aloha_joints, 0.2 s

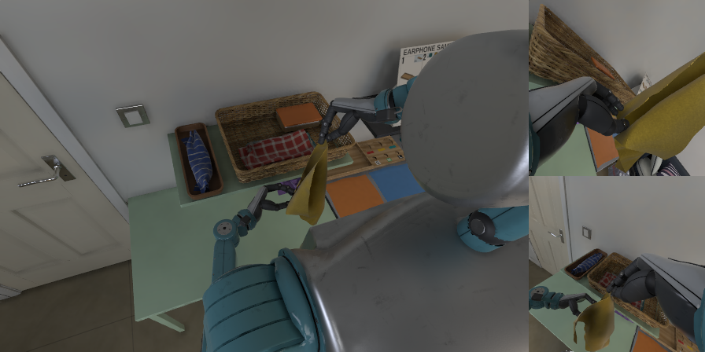R joints 79 36 -62 142 62 -91 98, 326 -33 662, -6 41 -91, 99 14 0, 0, tips 13 48 123, 22 48 125, 5 51 126. L joints -6 12 -16 90 107 -52 -12, 335 10 413, -24 -97 0, -97 24 0, 20, tips 15 -29 125, 21 -64 126, 4 -64 126. Torso joints 607. Base. Camera -12 260 1095, 53 -24 -81, -33 -94 6
[-0.096, 0.203, -0.280, 1.568, 1.863, -0.901, -0.201, 0.21, 0.015, -0.029, 0.125, 0.021, -0.064, 0.126, 0.004, -0.064, 0.126, 1.387, 0.631, -1.081, 2.474, 1.086, -1.587, 1.708, 0.00, 0.013, 0.048, 0.123, 0.022, 0.048, 0.125, 0.005, 0.051, 0.126, 0.607, 0.000, 0.000, 0.000]

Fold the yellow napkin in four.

[-0.096, 0.203, -0.280, 1.568, 1.863, -0.901, -0.201, 0.21, 0.015, -0.029, 0.125, 0.021, -0.065, 0.126, 0.004, -0.065, 0.126, 1.388, 0.631, -1.081, 2.474, 1.086, -1.588, 1.708, 0.00, 0.018, 0.069, 0.112, 0.018, 0.030, 0.116, 0.005, 0.042, 0.121, 0.607, 0.000, 0.000, 0.000]
